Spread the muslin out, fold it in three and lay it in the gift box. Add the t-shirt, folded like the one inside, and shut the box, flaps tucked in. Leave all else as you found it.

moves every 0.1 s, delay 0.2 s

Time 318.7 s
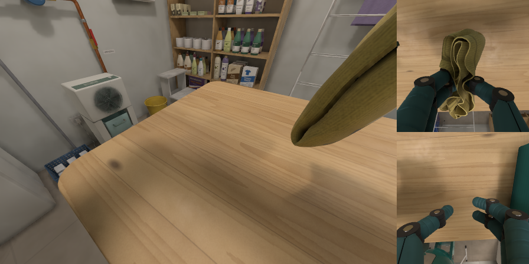C541 R580520249500600500582500443028t500477645i512522647m488522647e621448188 L548496287505600497426506568000t500507646i512494648m488494648e480450322 E534540

E419486
E397483
E394482
E411485
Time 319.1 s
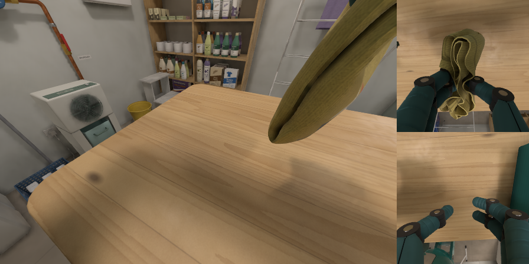C539 R576521261500600500591500458028t500477645i512522647m488522647e627448208 L539497293505600497416506554000t500507646i512494648m488494648e465450317 E525539

E443491
hold
hold
hold
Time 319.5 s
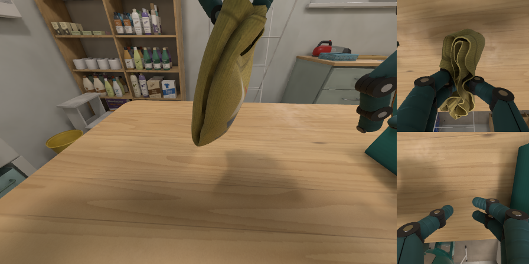C535 R558522287500600500600500497028t500477645i512522647m488522647e626450258 L511498302506600500402506517000t500507646i512494648m488494648e434452295 E502535

hold
hold
hold
hold
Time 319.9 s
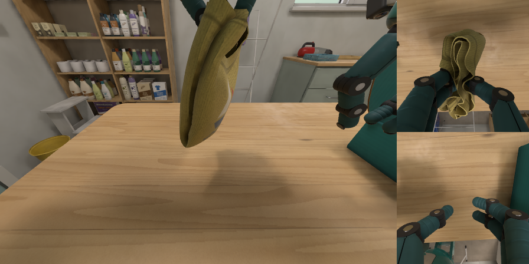C535 R556522289500600500600500500028t500477645i512522647m488522647e625450262 L509498302506600500401506514000t500507646i512494648m488494648e432452293 E500534

L495492500500499495500
L490486500500498491500
L492489500
L497496500
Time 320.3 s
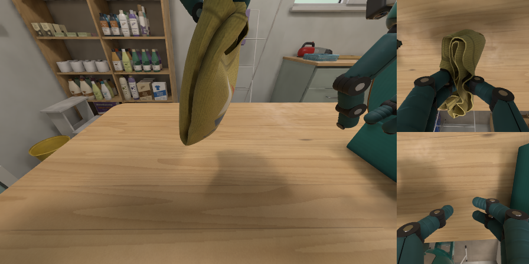C535 R556522289500600500600500500028t500477645i512522647m488522647e624450262 L508497302508600500401508513000t500507646i512494648m488494648e430452292 E500534

hold
hold
L500500500500500499500
hold
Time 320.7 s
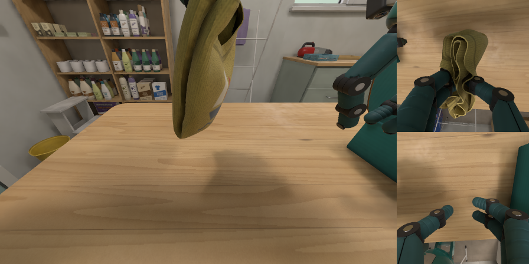C535 R556522289500600500600500500028t500477645i512522647m488522647e625450262 L506494302514599500402514512000t500507646i512494648m488494648e426452291 E500534

hold
hold
B498497500
B493491500
